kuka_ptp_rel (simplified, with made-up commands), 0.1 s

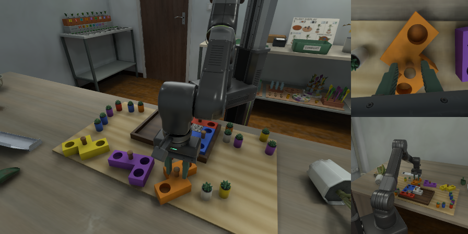R joints -46 60 59 0 60 4, 549 415 55, 0 0 -100, 67 -75 0, 36. Torso joints 416. Base. Camera 715 707 454, -40 -74 -54, -88 48 0

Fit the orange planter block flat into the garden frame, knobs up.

PTP_REL {A1 -0.03, A2 -0.16, A3 0.44, A4 -0.23, A5 -0.64, A6 0.15}
GRIP(0.1)
